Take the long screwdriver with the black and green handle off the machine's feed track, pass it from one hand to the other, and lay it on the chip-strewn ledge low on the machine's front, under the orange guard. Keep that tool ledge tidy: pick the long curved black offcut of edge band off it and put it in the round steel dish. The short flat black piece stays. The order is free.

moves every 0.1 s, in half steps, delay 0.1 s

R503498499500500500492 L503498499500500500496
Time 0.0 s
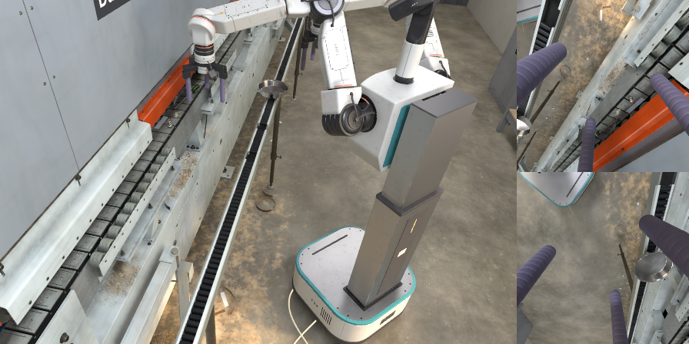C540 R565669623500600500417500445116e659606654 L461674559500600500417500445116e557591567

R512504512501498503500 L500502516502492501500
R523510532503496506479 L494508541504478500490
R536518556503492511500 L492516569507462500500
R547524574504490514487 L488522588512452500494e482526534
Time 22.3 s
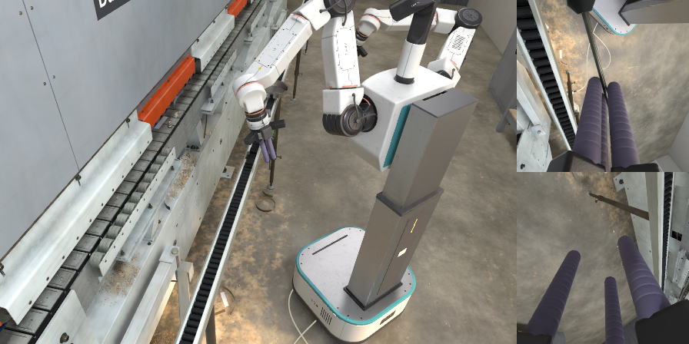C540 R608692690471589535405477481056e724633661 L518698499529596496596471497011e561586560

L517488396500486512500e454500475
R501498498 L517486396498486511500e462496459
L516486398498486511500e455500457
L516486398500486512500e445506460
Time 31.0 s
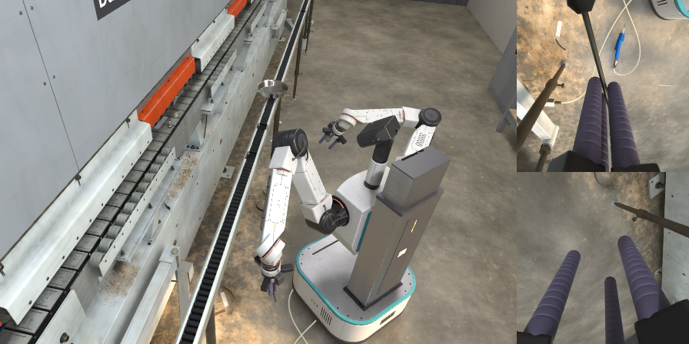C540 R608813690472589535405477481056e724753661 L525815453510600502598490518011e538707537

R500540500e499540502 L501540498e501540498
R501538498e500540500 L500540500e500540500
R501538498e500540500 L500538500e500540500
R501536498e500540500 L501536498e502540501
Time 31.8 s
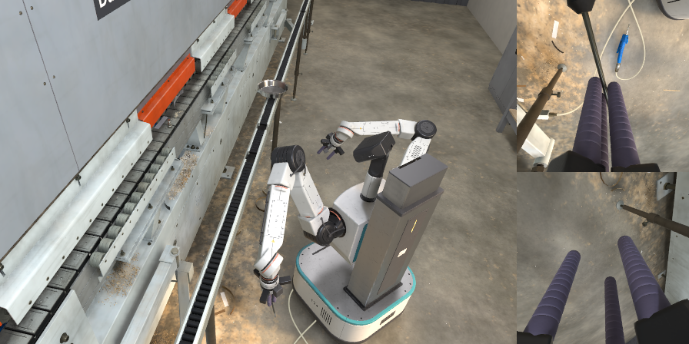C540 R608832690472589535405477481056e724771661 L525833453510600502598490518011e538726537

R501536498e500538500 L501536498e500538500
R501536498e500538500 L501538498e501540498
R501538498e500540500 L500540500e501540498
R500540500e499540502 L500540500e500540500
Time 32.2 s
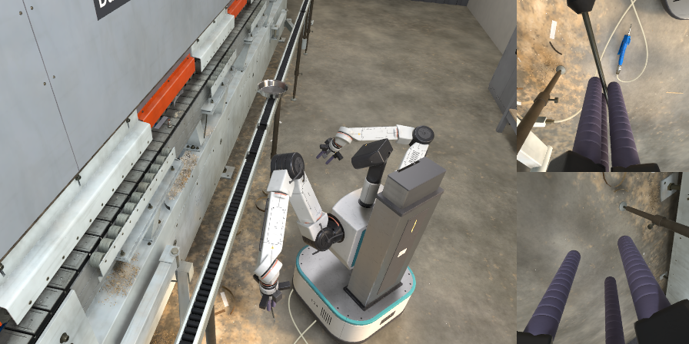C540 R608840690472589535405477481056e724780661 L525842453509600501598490518011e538734537

R500538500e499540502 L500538500e500540500
R500536500e500540500 L500536500e502540501
R501540498e500540500 L501538498e500540500
R501540498e500540500 L503540499e500540500
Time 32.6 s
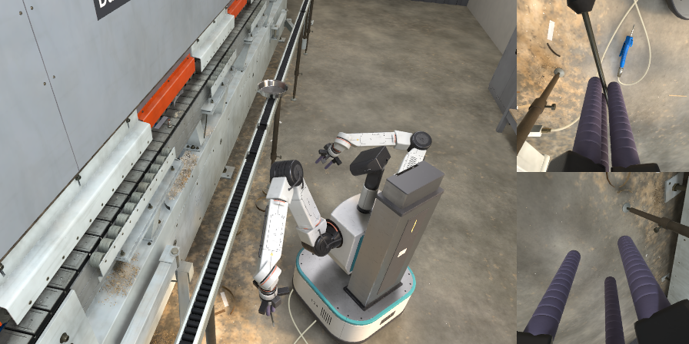C540 R608849690472589535405477481056e724789661 L525851453510600501598490518011e538743537

R500538500e500540500 L502540501e500540500
R502536501e500540500 L500536500e502540501
R503536499e500540500 L500536500e502540501
R501534498e500540500 L501534498e502540501
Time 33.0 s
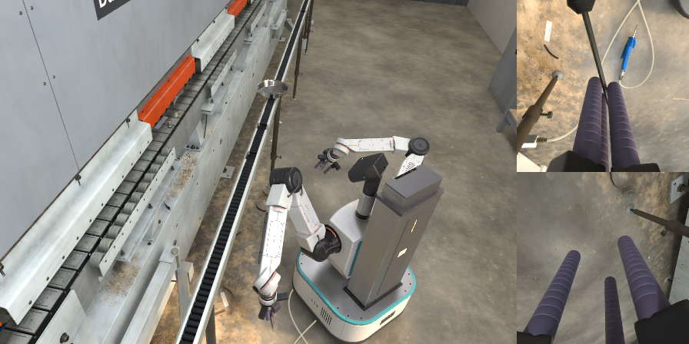C540 R608858690472589535405477481056e724797661 L525860453510600501598490518011e538752537

R500530500e498538499 L501530498e503540502
R500522500e498530499 L500522500e503532502
R500514500e500518500 L500514500e502518501
Re500508500 L500506500e500508500
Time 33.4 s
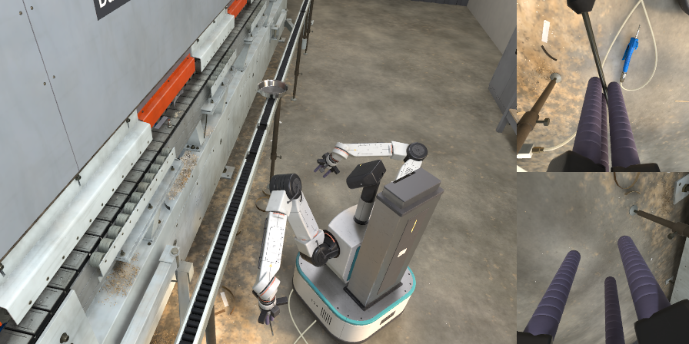C540 R608865690472589535405477481056e724805661 L525866453509600501598490518011e539760538

hold
R501500498
hold
hold
hold
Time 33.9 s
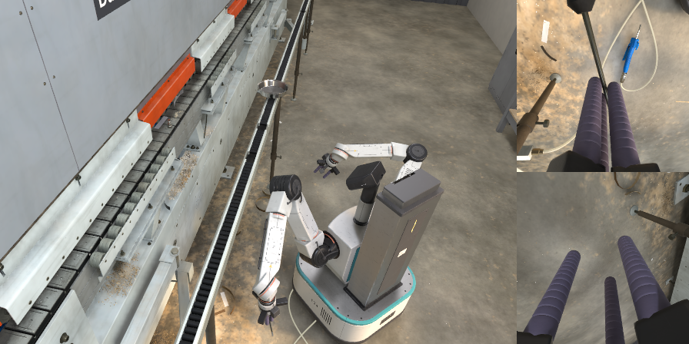C540 R608866690472589535405477481056e724806661 L525867453509600501598490518011e539761538

L483486513495490509500
L460472528490482517500
L442456540485476526500
L430450547482470531500
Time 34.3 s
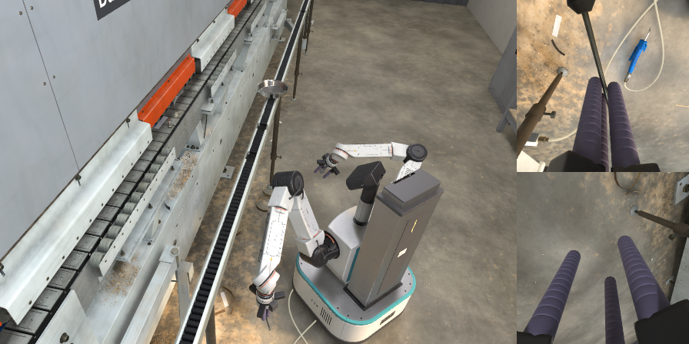C540 R608866690472589535405477481056e724806661 L519863457501600496596500527011e541761544

L427444552481468533500
L425444553481468533500e542540611
L425442553482468534500e538550608
L427444552482472534500e538558601
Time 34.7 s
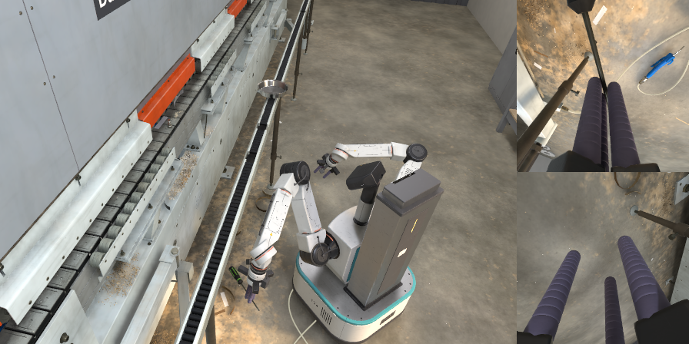C540 R608866690472589535405477481056e724806661 L503851469480595478583528547011e551768568

L435450550485478529500
L441456549487484525500e528554570
L440456550488490523500e511570572
L439456557488494523500e495590576
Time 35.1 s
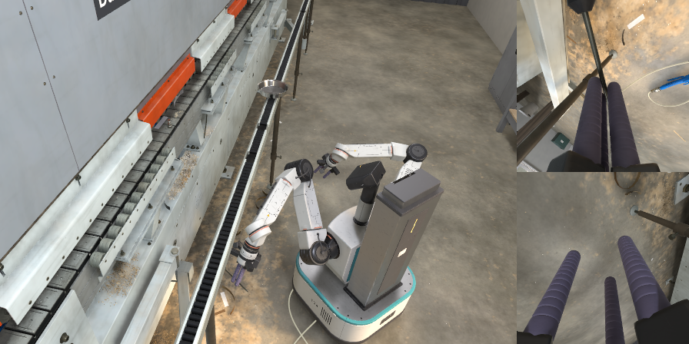C540 R608866690472589535405477481056e724806661 L489840480466586463567551555011e558780587

L436456565491498523500e489598570
L435456571492504521500e489598558
L435458575493512519500e490592548
L435462578494518518500e490582536
